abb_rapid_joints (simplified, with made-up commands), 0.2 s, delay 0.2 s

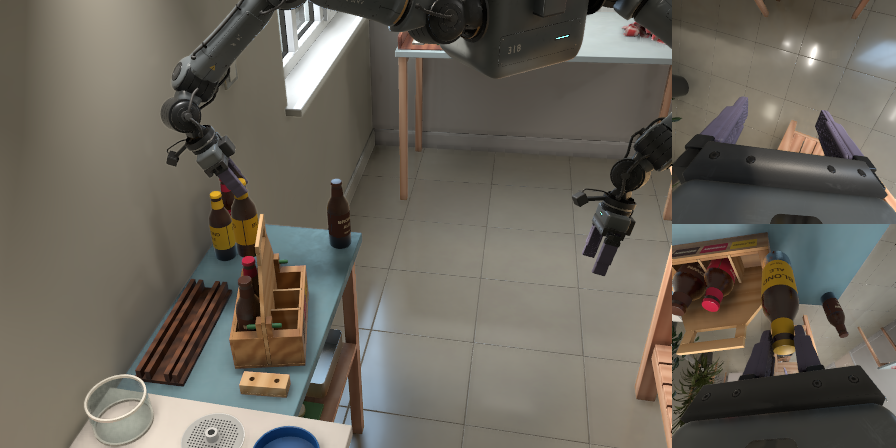R joints 15 118 -121 78 34 64 31, -46 -701 309, 16 44 -88, -93 36 0, 30. L joints 60 22 -97 98 -53 -25 -152, 378 -32 122, 6 -35 -94, -81 53 -25, 94. Torso joints 580. Camera 1255 -1038 1074, -76 33 -56, 43 90 -6
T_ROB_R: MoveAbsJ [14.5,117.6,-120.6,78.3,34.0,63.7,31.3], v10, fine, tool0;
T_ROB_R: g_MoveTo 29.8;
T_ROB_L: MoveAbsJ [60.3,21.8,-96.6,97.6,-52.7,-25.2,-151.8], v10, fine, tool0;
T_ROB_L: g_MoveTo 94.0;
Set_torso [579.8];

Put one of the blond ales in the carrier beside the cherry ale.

T_ROB_R: MoveAbsJ [22.6,119.1,-115.9,80.9,25.7,58.4,47.1], v200, fine, tool0;
T_ROB_R: g_MoveTo 17.8;
T_ROB_L: MoveAbsJ [60.2,21.7,-96.6,97.5,-52.6,-25.3,-151.8], v10, fine, tool0;
